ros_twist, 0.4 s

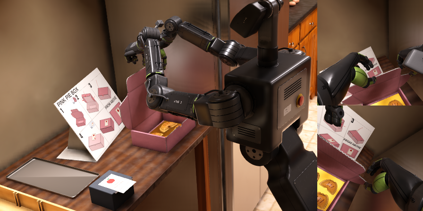R 704 -227 269, -9 -4 -100, 98 17 -9, 29, tips 15 25 125, 24 68 126, 6 68 125, -10 40 66, -21 39 60. L 677 -74 350, 22 -39 -90, -97 -17 -16, 28, tips 15 -26 125, 24 -69 125, 6 -68 125, -10 -40 66, -22 -39 60. Base. Camera -658 1257 992, 62 -66 -41, -75 -65 -9

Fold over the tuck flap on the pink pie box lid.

right_twist: {linear: {x: 0.000, y: 0.000, z: 0.000}, angular: {x: 0.00, y: 0.00, z: 0.00}}
right_gripper: {position: 0.028}
right_thumb: {thumb_x: 0.000, thumb_y: 0.000, thumb_z: 0.000}
right_index: {index_x: 0.000, index_y: 0.000, index_z: 0.000}
right_middle: {middle_x: 0.000, middle_y: 0.000, middle_z: 0.000}
right_ring: {ring_x: 0.000, ring_y: 0.000, ring_z: 0.000}
right_little: {little_x: 0.000, little_y: 0.000, little_z: 0.000}
left_twist: {linear: {x: 0.004, y: -0.007, z: -0.089}, angular: {x: 0.00, y: 0.00, z: 0.00}}
left_gripper: {position: 0.028}
left_thumb: {thumb_x: 0.000, thumb_y: 0.000, thumb_z: 0.000}
left_index: {index_x: 0.000, index_y: 0.000, index_z: 0.000}
left_middle: {middle_x: 0.000, middle_y: 0.000, middle_z: 0.000}
left_ring: {ring_x: 0.000, ring_y: 0.000, ring_z: 0.000}
left_little: {little_x: 0.000, little_y: 0.000, little_z: 0.000}
cmd_vel: {linear: {x: 0.000, y: 0.000}, angular: {z: 0.000}}
